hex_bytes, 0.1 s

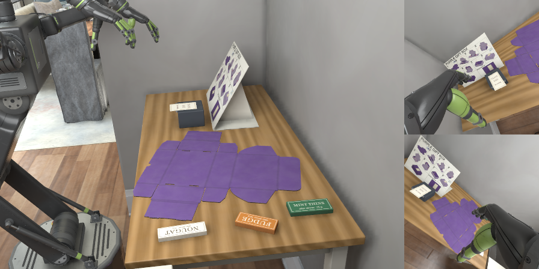R -290 264 1163, 0 100 0, 99 0 17, 96, tips 15 -12 123, 21 106 124, 4 106 125, -13 107 122, -28 104 102. L -266 341 1551, 0 100 0, -99 0 -17, 96, tips 15 12 123, 21 -106 124, 4 -106 125, -13 -107 122, -28 -104 102. Base. Camera 701, -3 45 89, 100 6 0

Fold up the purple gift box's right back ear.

80E7F07F88008008000008008008008008008008008008008008008008008008007F28107FB8008008000008008008008008008008008008008008008008008008008217EC7EE
